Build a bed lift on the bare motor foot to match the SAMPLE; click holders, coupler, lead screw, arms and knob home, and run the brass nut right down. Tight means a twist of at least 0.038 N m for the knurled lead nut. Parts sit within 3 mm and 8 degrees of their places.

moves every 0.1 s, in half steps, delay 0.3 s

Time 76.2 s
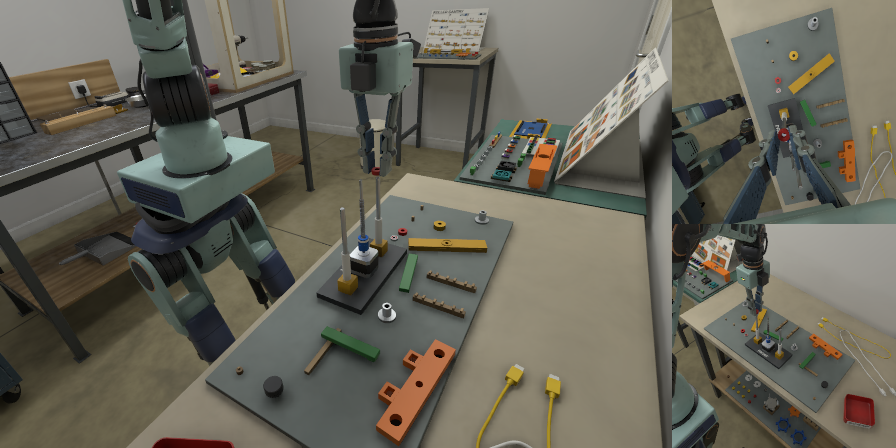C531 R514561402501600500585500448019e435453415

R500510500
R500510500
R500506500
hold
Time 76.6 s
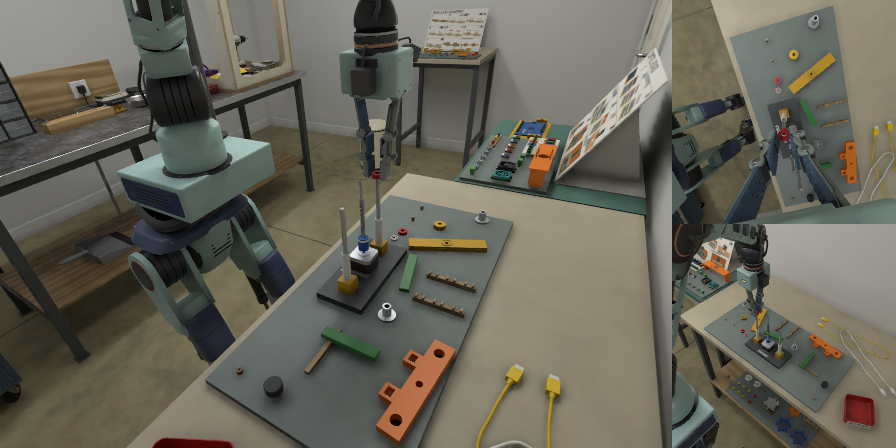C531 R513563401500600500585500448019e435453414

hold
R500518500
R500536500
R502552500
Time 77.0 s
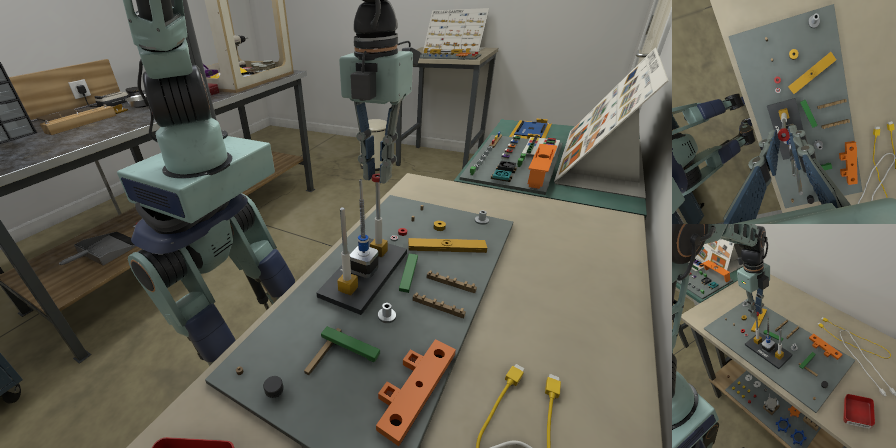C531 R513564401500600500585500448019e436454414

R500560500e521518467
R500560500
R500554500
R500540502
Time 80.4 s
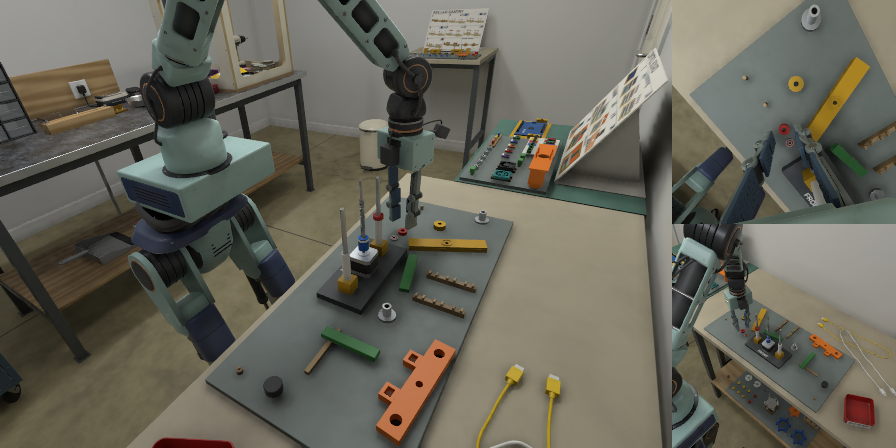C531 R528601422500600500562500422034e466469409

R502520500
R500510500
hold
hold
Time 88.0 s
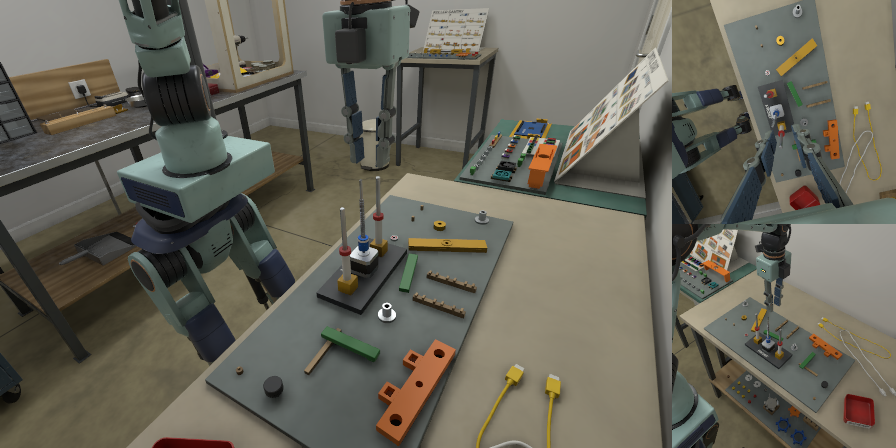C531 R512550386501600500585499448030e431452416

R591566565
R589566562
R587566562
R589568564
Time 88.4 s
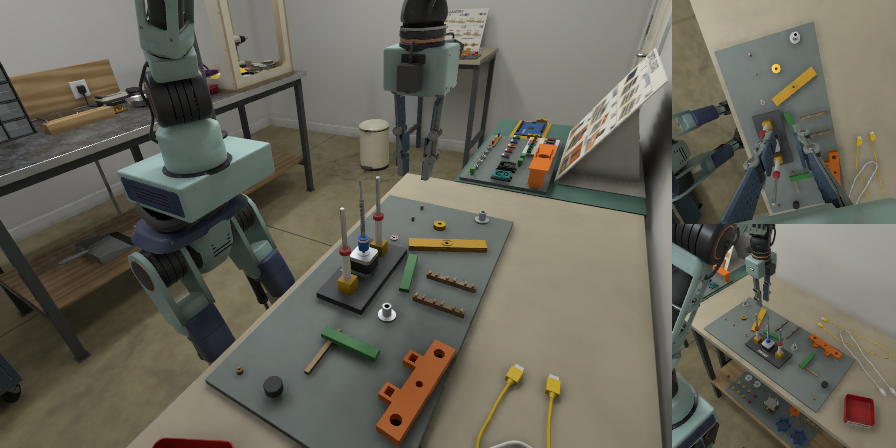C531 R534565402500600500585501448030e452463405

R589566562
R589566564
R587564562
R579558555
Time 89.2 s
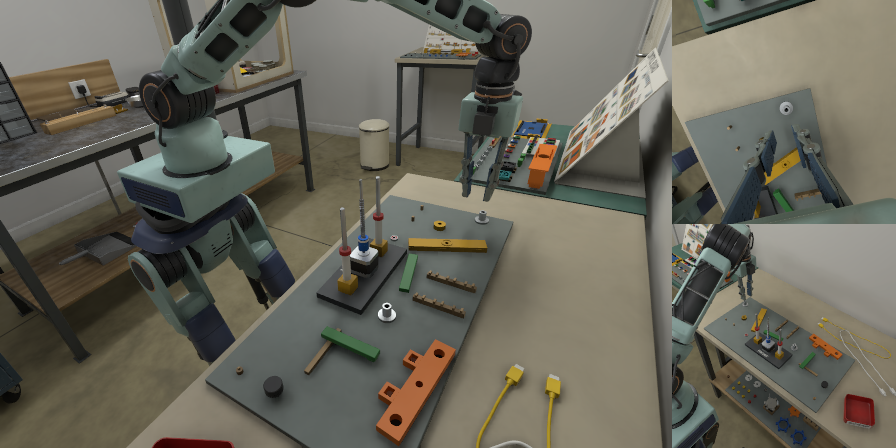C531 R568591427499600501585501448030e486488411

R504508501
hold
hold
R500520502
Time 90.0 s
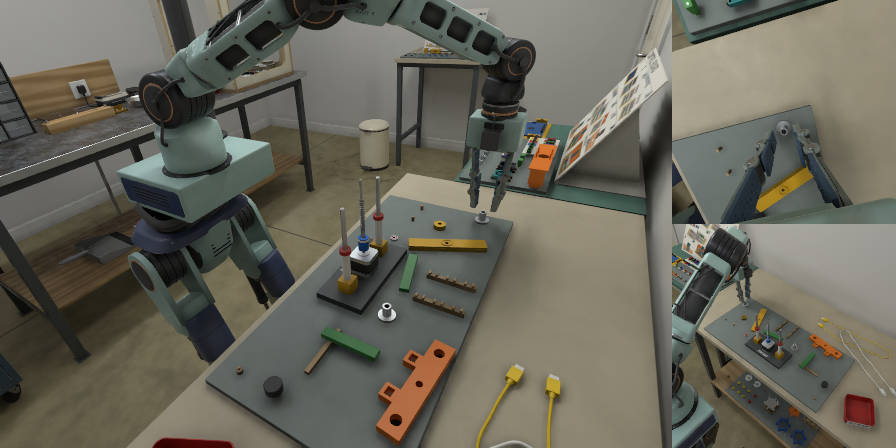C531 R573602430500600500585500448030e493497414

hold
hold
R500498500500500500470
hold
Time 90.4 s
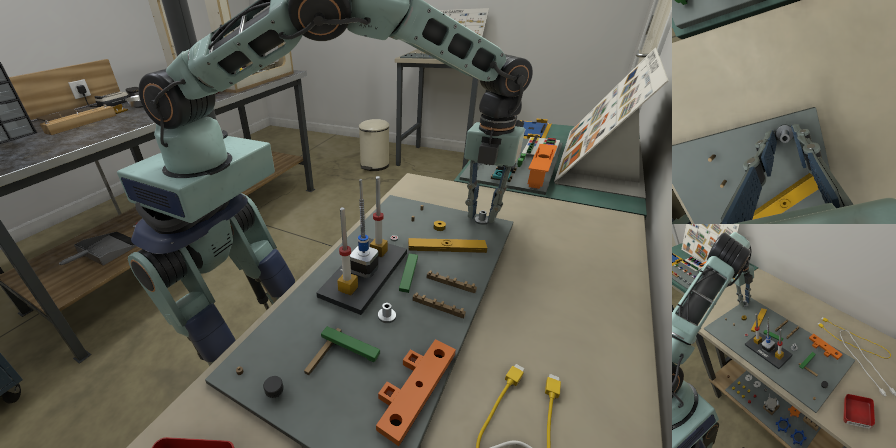C531 R573606430500600501585500447030e494500413

hold
hold
hold
hold
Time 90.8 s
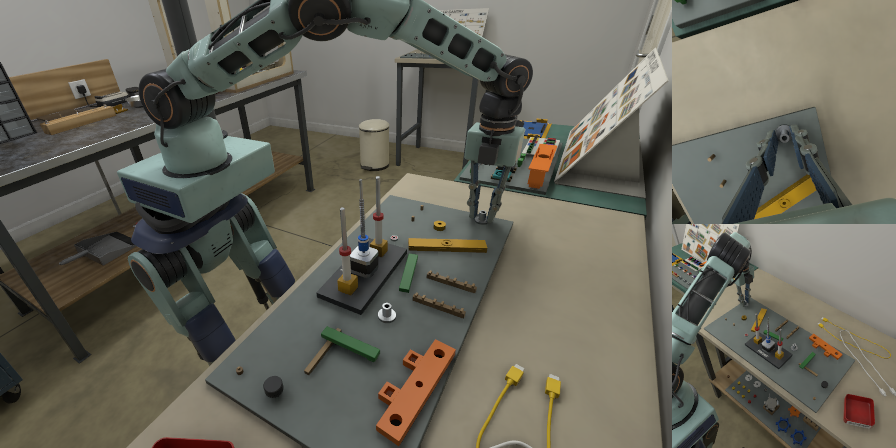C531 R573606430500600501585500447019e494500413

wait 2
R500478500
R500454500
R498430500
R489416494
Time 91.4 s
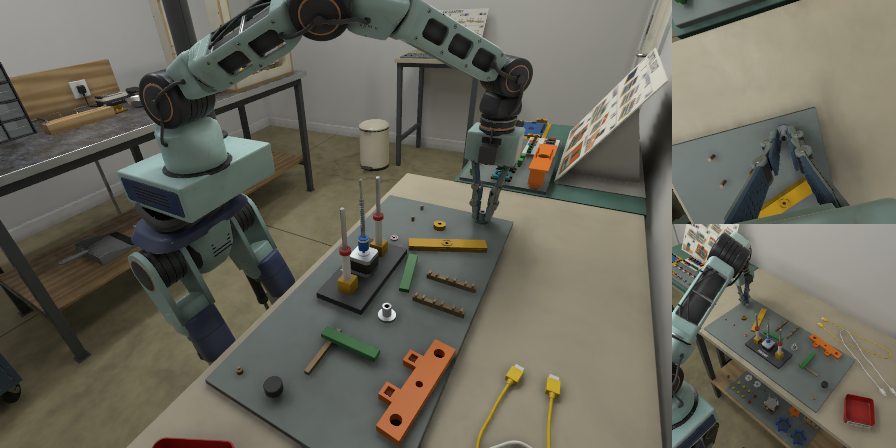C531 R573605430500600501585501447014e493499413

R461414480
R430422467500500500500
R411432458
R404440455
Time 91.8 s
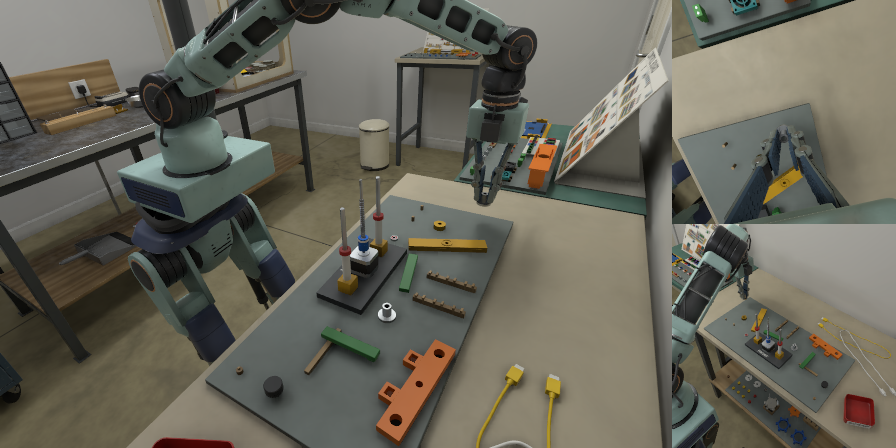C531 R572592430501600501585500447014e490492413

R402446452
R400446454
R400444454e403442497
R402446454
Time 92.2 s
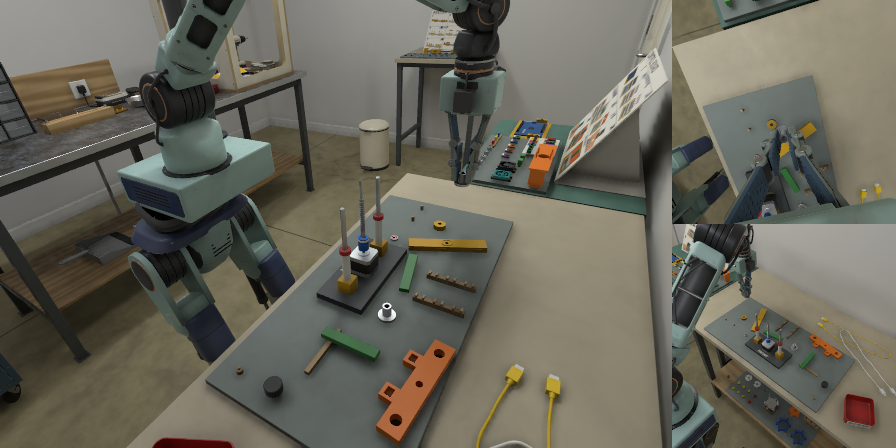C531 R555576421502600501585499447014e472474409

R402446452
R407450457
R421464463
R436482470
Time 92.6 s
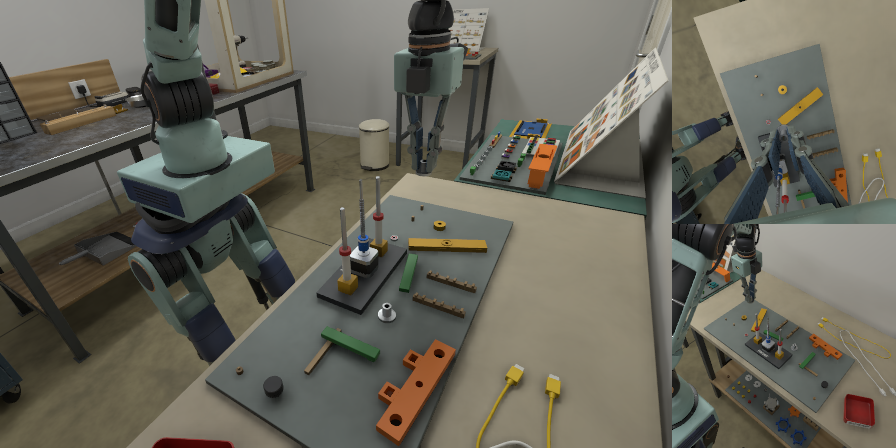C531 R530563410502600501585499447014e445457411

R461506480
R485522492
R498520498
R500508500
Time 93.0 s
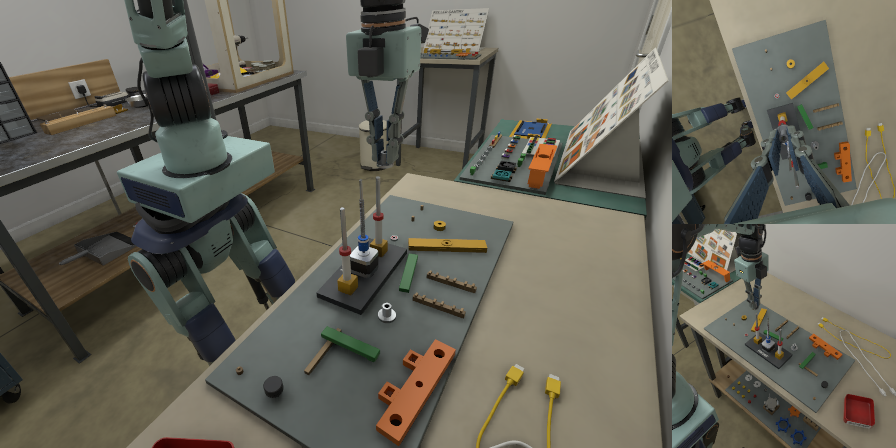C531 R515556403502600501585499447014e435452418

hold
hold
R502504498
R502508498500498500500
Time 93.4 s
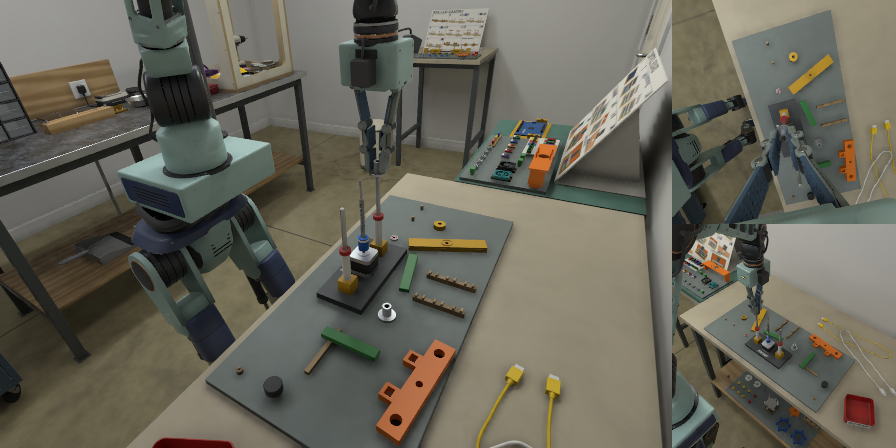C531 R514559402501600501585500447014e435452417

R500508500
R500508500
R500510500
R500510500
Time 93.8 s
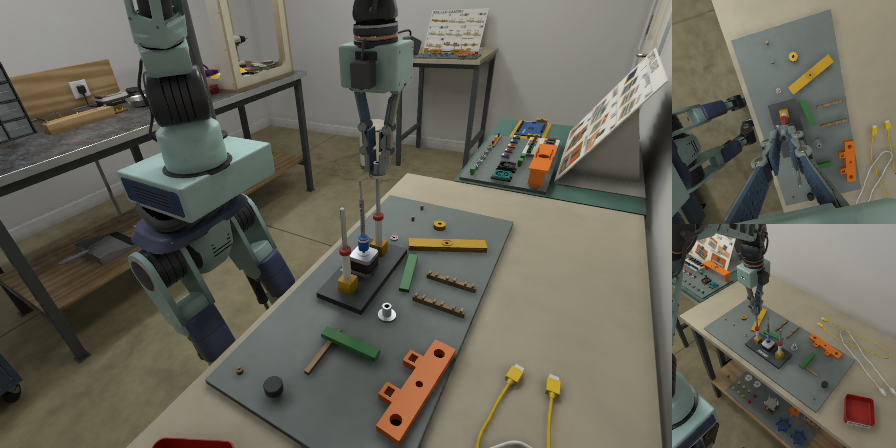C531 R514561401501600501585500448014e435453416

R500506500
hold
hold
hold
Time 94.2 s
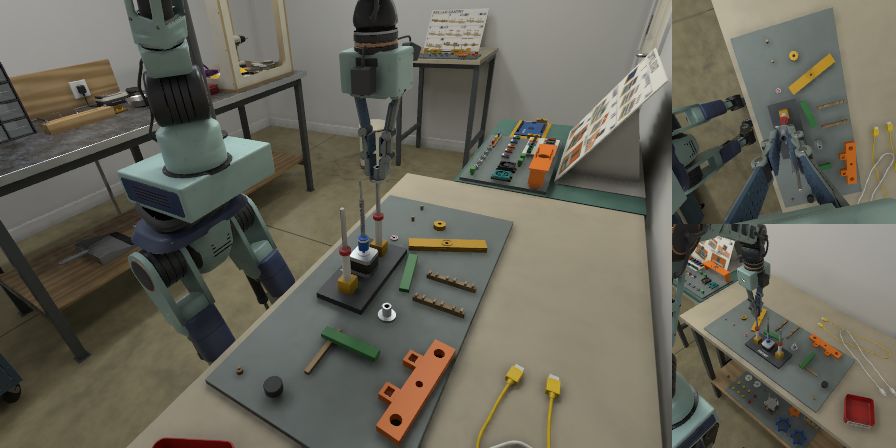C531 R514562401501600501585500448014e436453415

R500522500
R500548500
R500566500
R500570500
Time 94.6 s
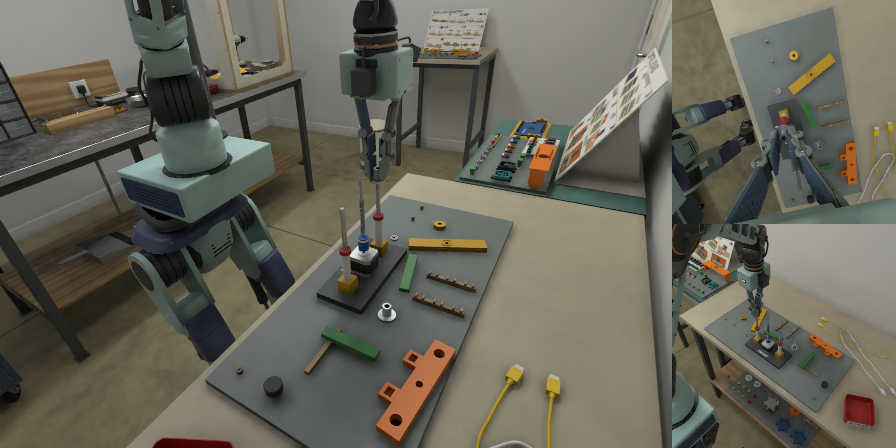C531 R514564401501600501585500448014e436453414

R500556502
R500536500
R500518500
hold
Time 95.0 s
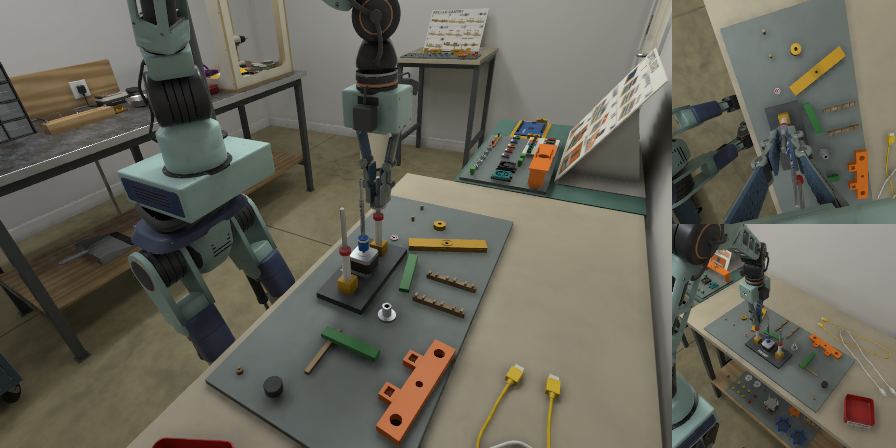C531 R514577401500600501585500448014e441457409

hold
hold
R500500500500500500514
R500500500500500500508
hold
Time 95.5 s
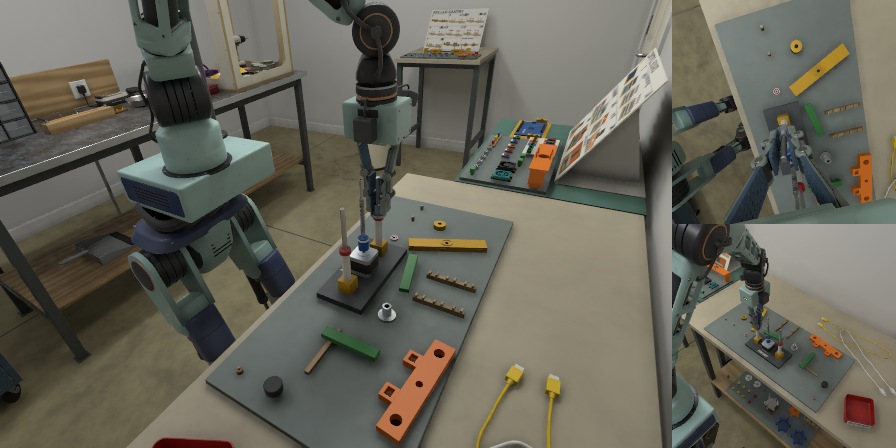C531 R514580402501600501585499448014e443458408

hold
R500496500
R500476500
R500452500
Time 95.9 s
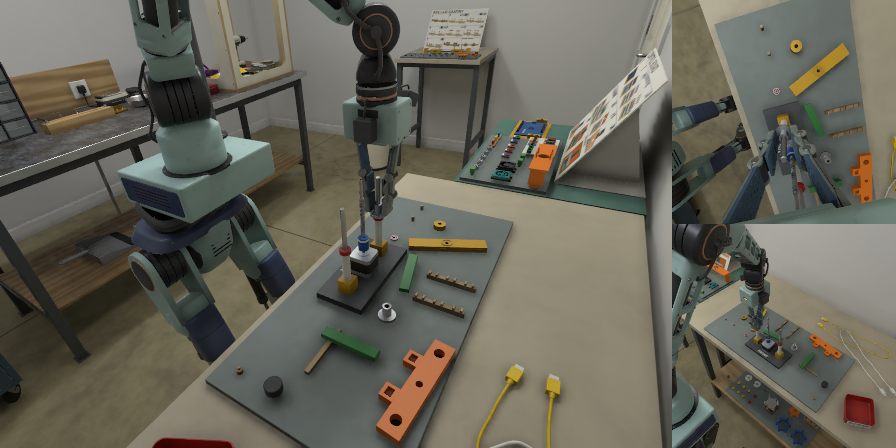C531 R514580402501600501585500448022e443458408

R500428500
R500410500
R499402494
R499404484502500500507e472486526
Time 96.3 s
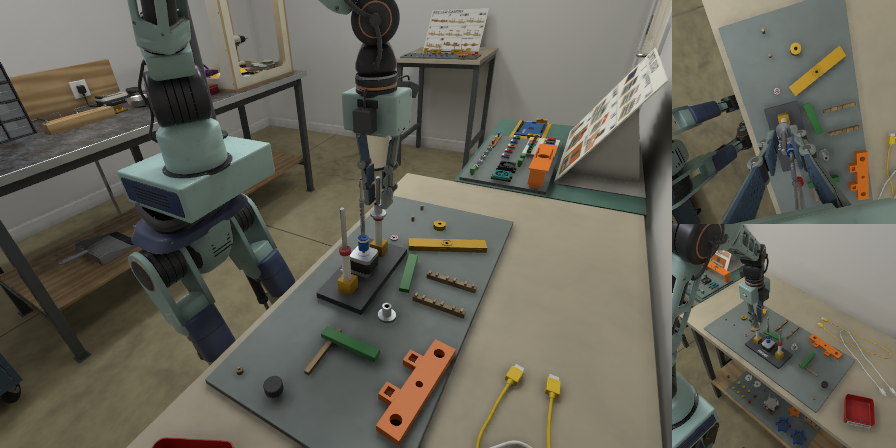C531 R514575401501600501585499448022e440456410

R499428453
R498462421
R501502405
R501534403500500502500
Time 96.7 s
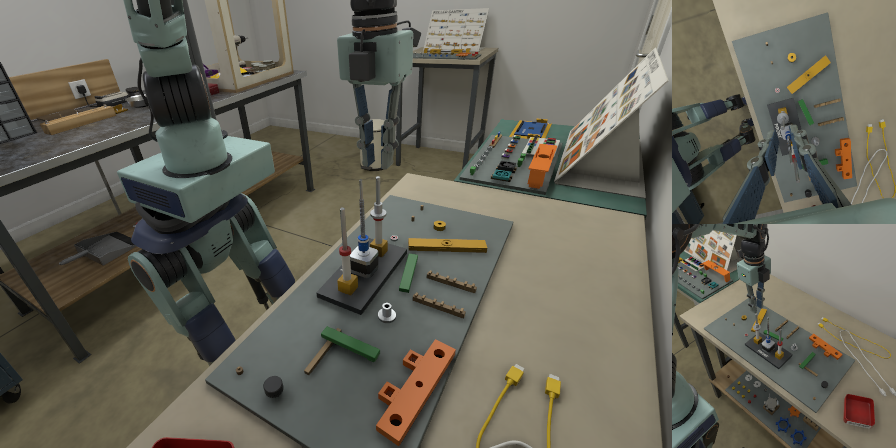C531 R514554400502600501585499448024e433451419

R500556407
R499566415
R499576427
R501588441
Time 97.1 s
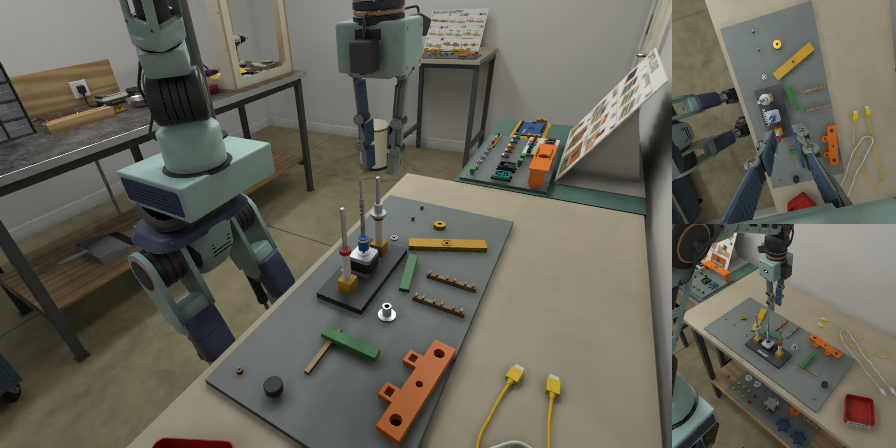C531 R514554379501600501585500448029e435457405

R502598460
R500602474
R500598488
R500590498e521534469
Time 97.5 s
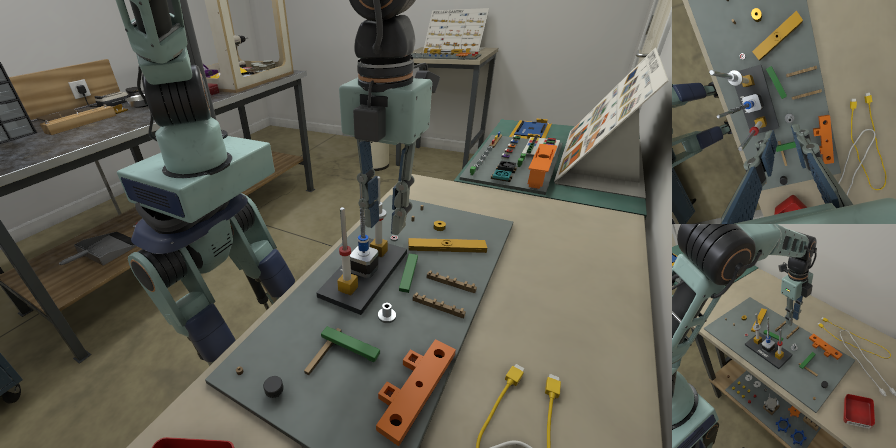C531 R514572364500600502585501448029e440466392

R500570502e516528476
R500552502e513520484
R502526500
R500508500
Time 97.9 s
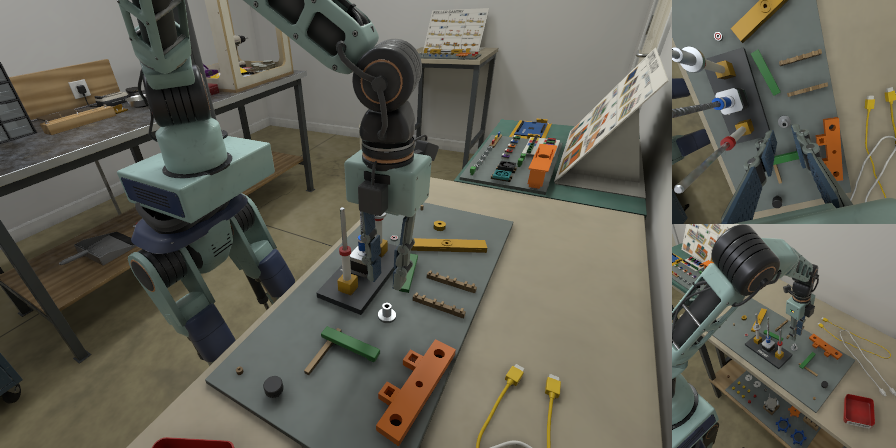C531 R513593362500600501585501448029e445473385

hold
hold
R500520500
R500540500498502500500
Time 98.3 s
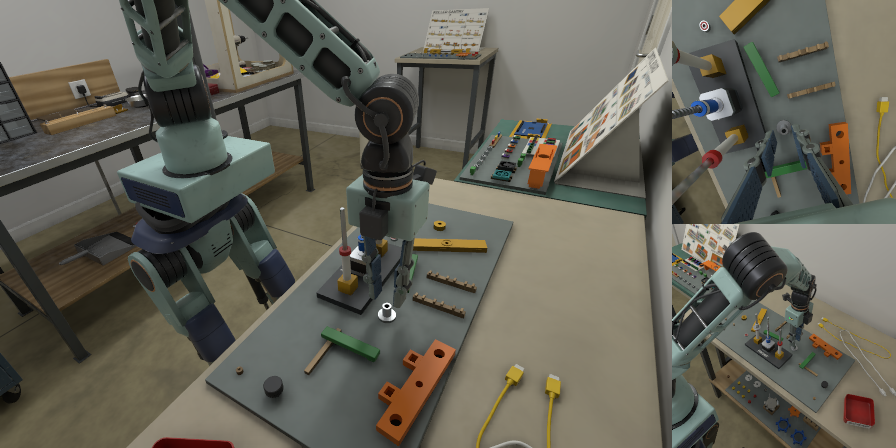C531 R514598362501600501585500448029e446475384

R500540500
R502528500
R500514500
hold
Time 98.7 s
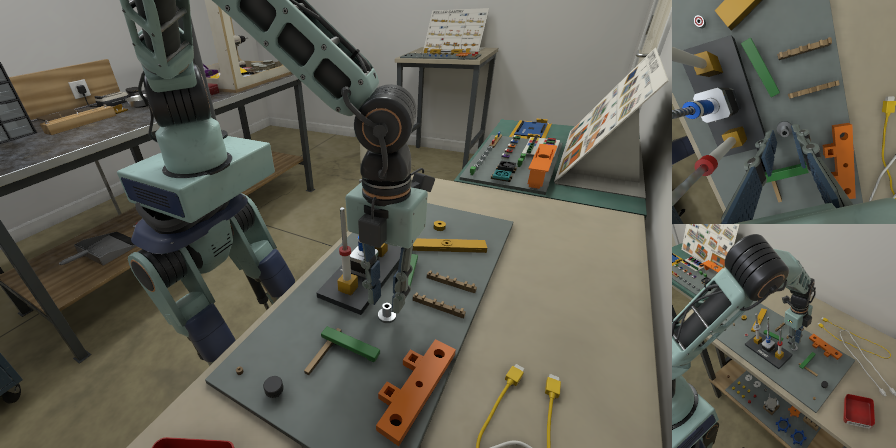C531 R513602362501600500585500447029e448477383

hold
R500500500500500500471
hold
hold
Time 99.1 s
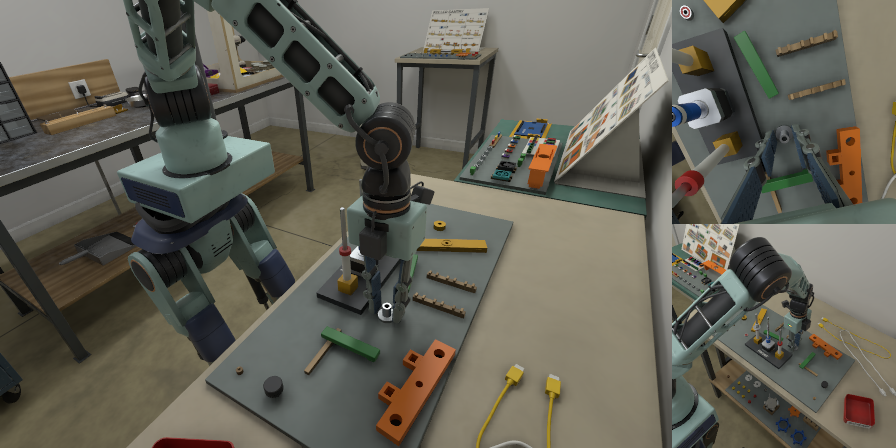C531 R513606362501600500585499447029e449478382

hold
hold
hold
R500478500
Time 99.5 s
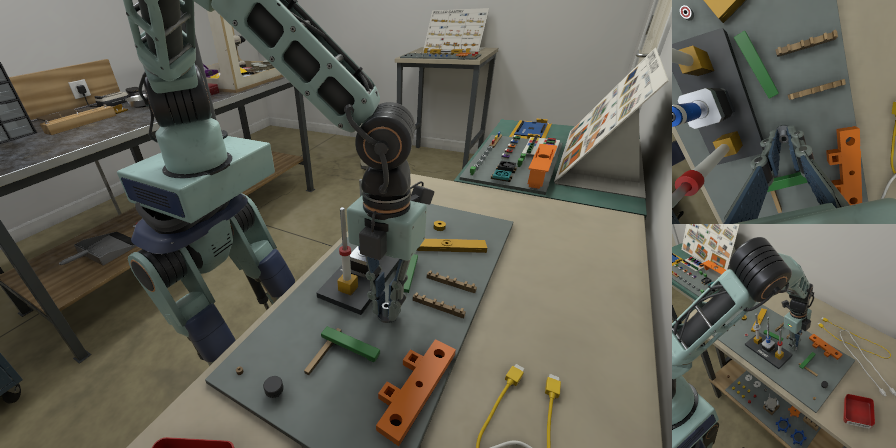C531 R513606362501600500585499447014e449478382

R500456500
R500436500
R500420498
R500410500
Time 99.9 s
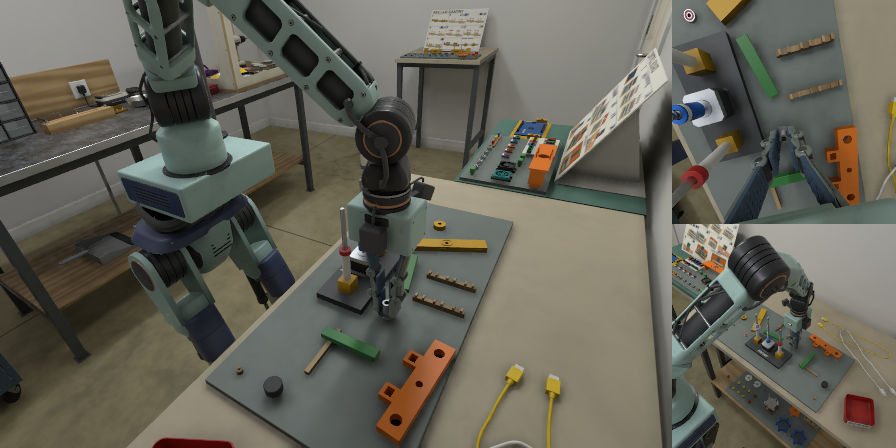C531 R514601362501600500585499447014e447476384

R500404500
R500404502
R498406502
R488410510
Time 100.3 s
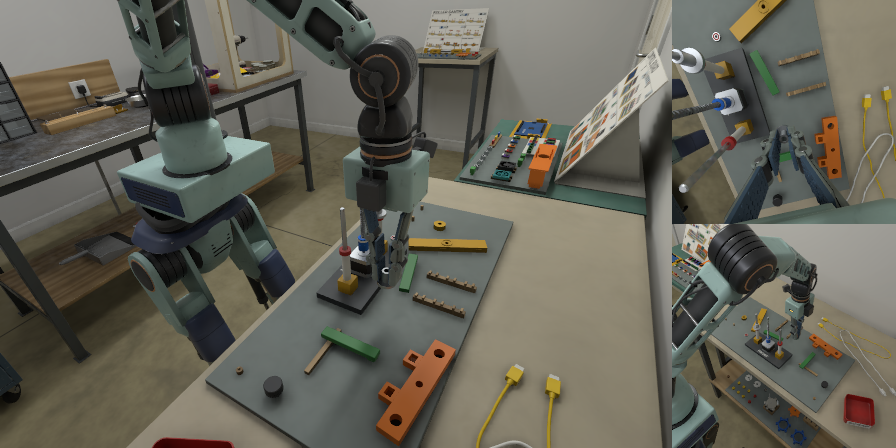C531 R514582362501600500585499447014e442468390

R476416523e465466541
R457432540
R442454550
R444480550
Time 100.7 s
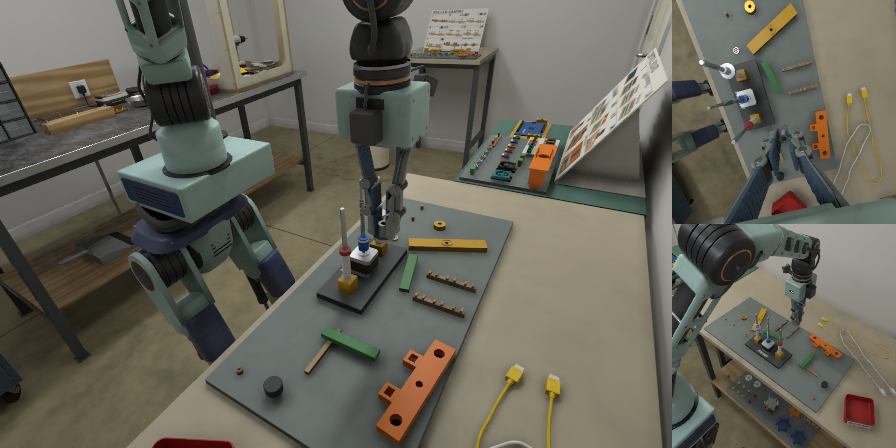C531 R512564363501600500585499447014e438462397

R451500545
R471516528
R488524510
R498518500
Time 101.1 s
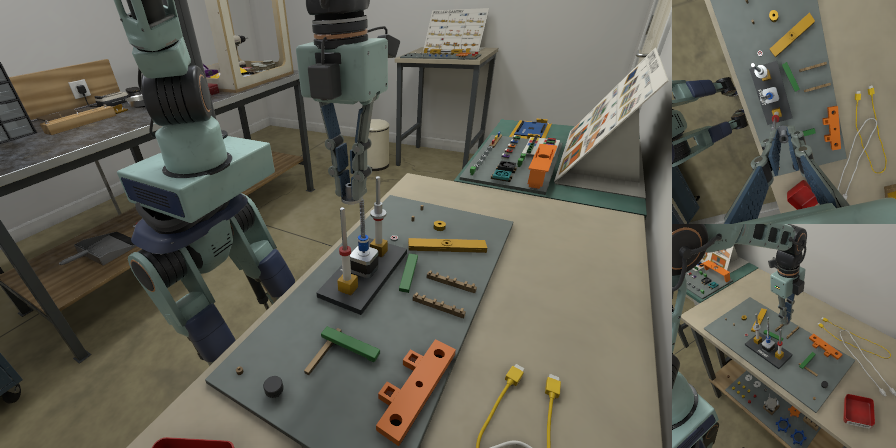C531 R500556374502600499585498447014e428453411

R500508498
hold
hold
R500504500
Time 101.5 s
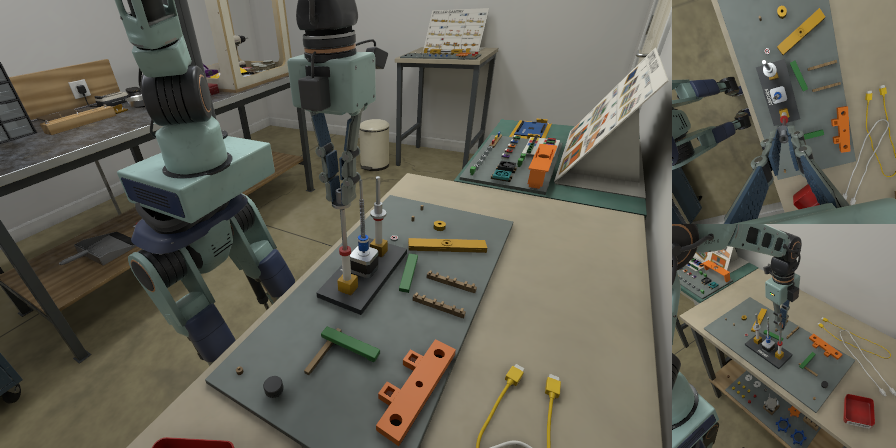C531 R498560376501600500585499447014e427452414

R500508500
R500508500
R500508500
R500508500
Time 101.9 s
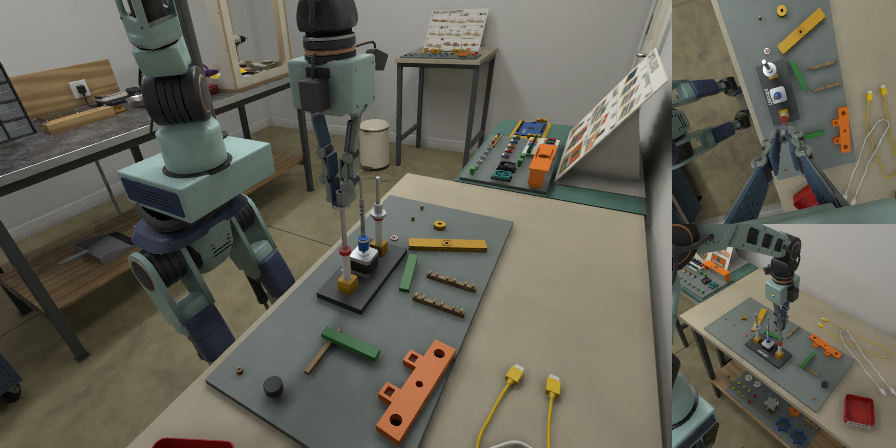C531 R498560376501600500585499447014e427452414

R500510500
hold
R500502500
hold
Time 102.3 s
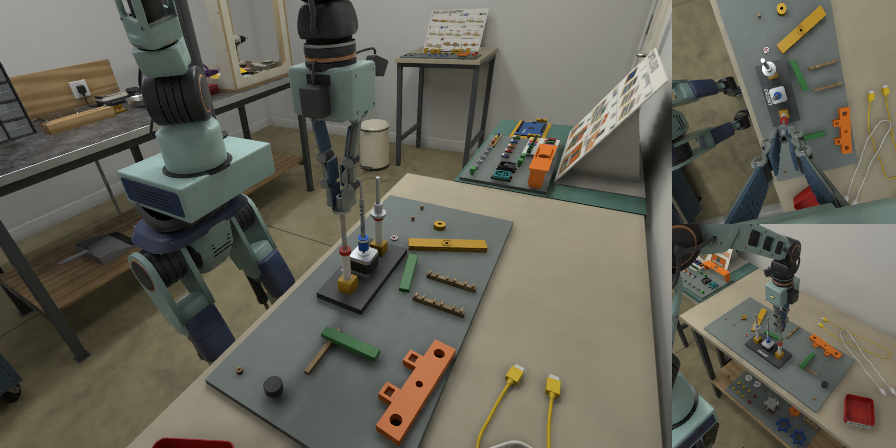C531 R498562376501600500585499447014e428453413

hold
R500524500500498500500
R500548500
R502566498
R500568500
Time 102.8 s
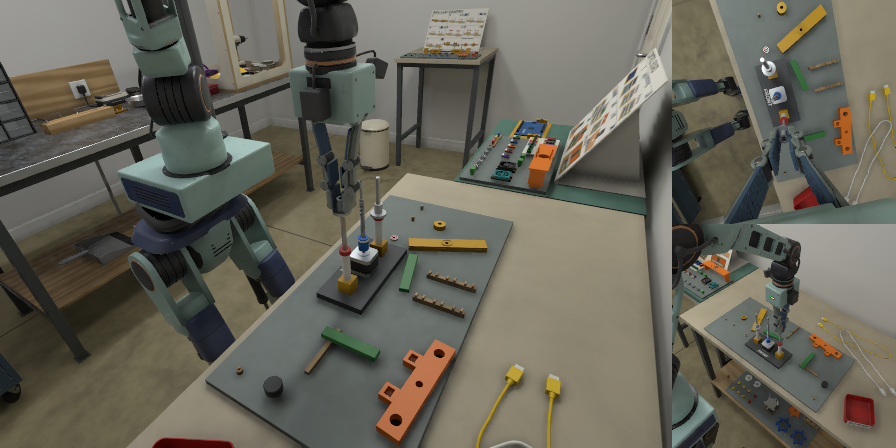C531 R498563376501600500585499447014e428453412

R500556500
R500538500
R500518500
hold
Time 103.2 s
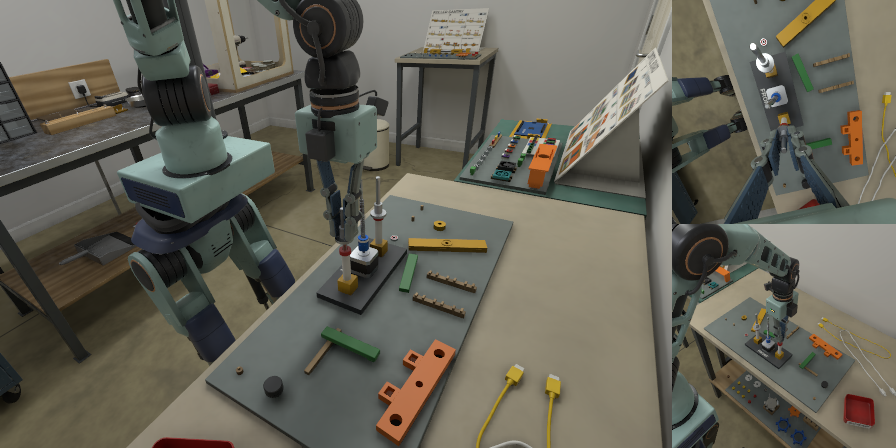C531 R498577376500600500585500448014e431456405

hold
hold
hold
R500500500500500500514
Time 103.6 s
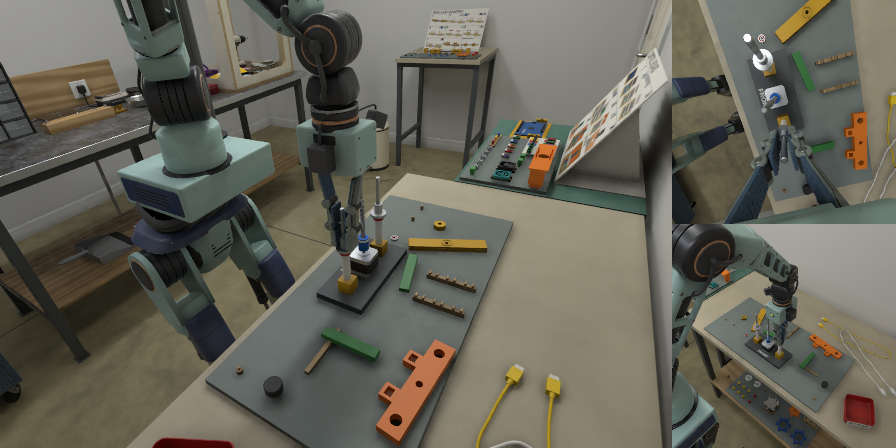C531 R498581376501600500585499448014e432458403

R500500500500500500508
hold
hold
R500496500
R500476500
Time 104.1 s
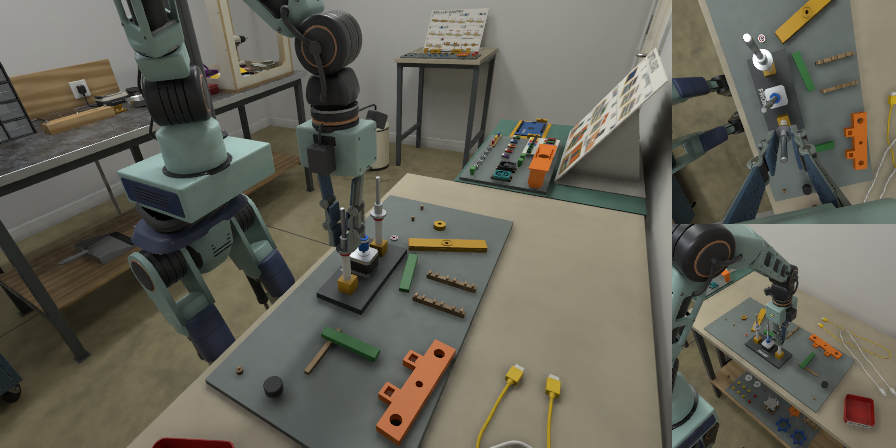C531 R498581376501600500585499448023e432458403

R500452500
R500426502
R500410500
R501402494e479482541
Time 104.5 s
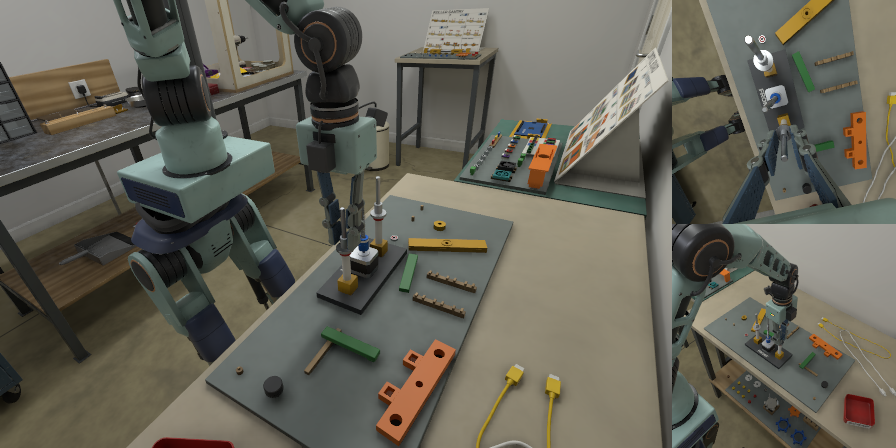C531 R498577376501600500585499448022e431456406

R506406485500500500524e486490524
R520448461502502500500
R533504434502504502500
R537548421502506502500
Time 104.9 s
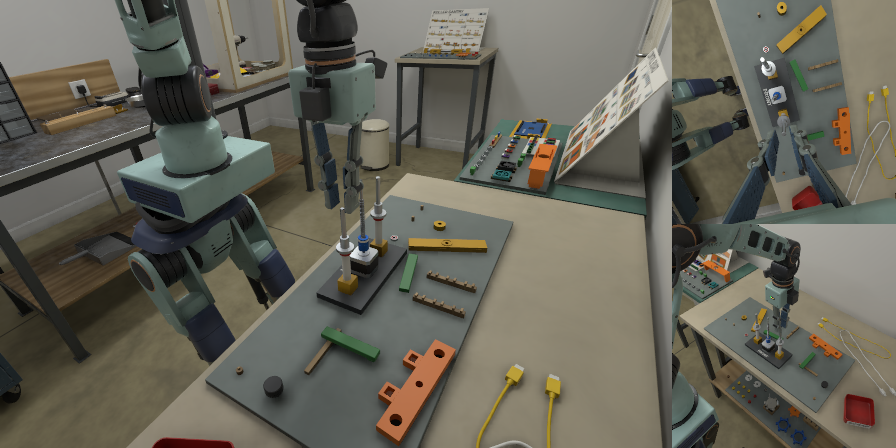C531 R498560375501600499585498448022e427452414

R536570427500506500500
R533576432
R533578432498504500500
R533580432498506498500
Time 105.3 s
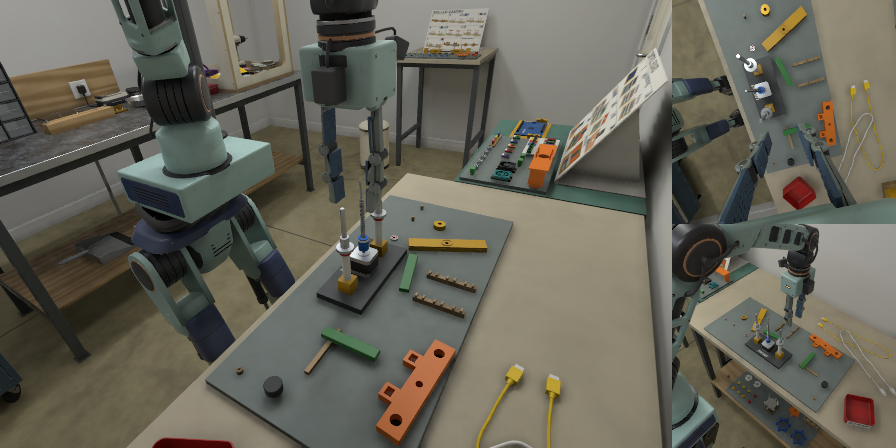C531 R504557363500600500584500446046e430457403

R533578432498506498500
R533576432498504500500
R533578432498504500500
R532576436498504498500
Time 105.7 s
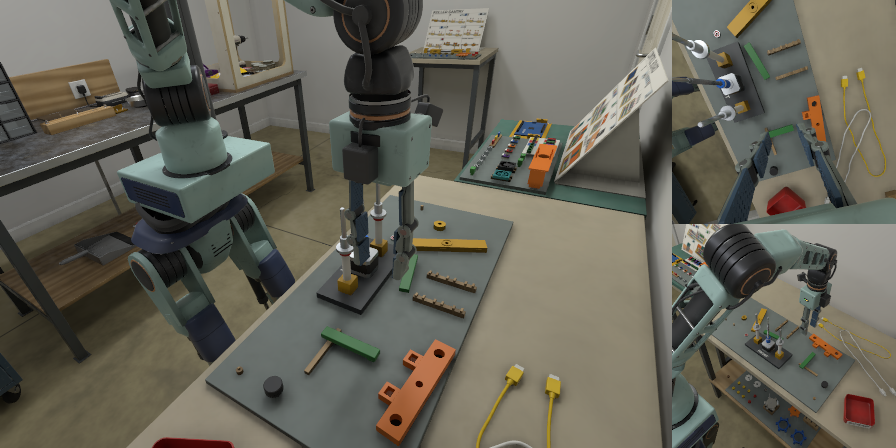C531 R511574349500600501582500443046e439470387

R527568443498504498500
R518558460
R510546477
R505526491
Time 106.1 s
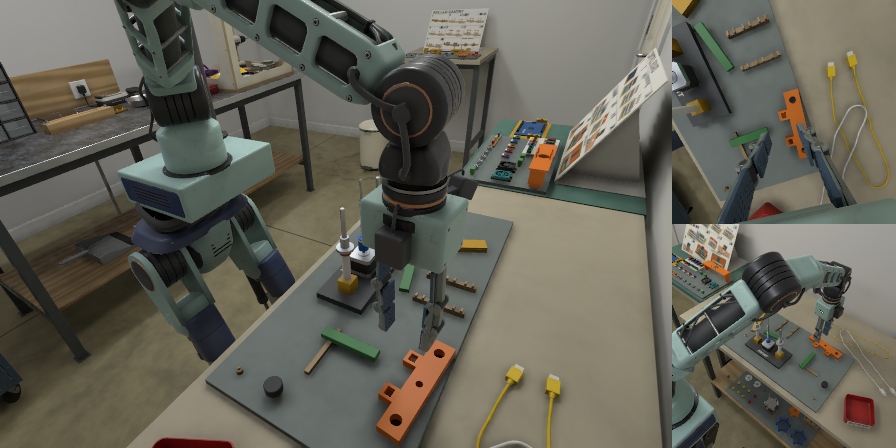C531 R518591334500600501580500440046e448486375

hold
hold
hold
R498516500
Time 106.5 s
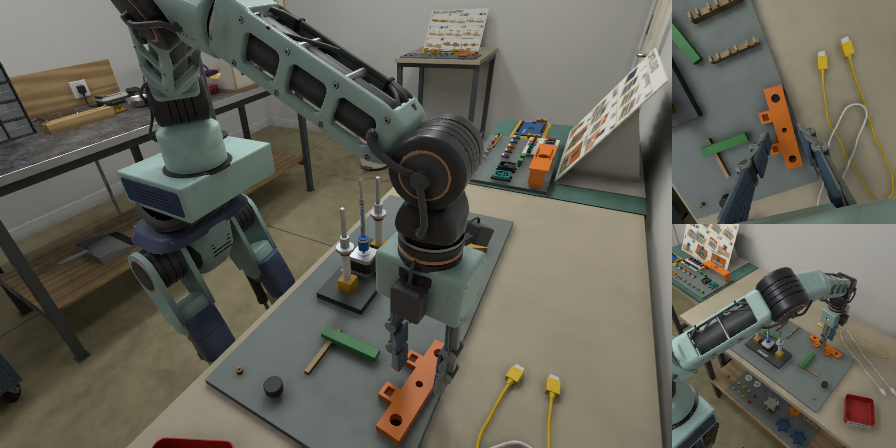C531 R521600328501600501579500439046e453495371

R498532500
R500532500
R502522500
R500512502
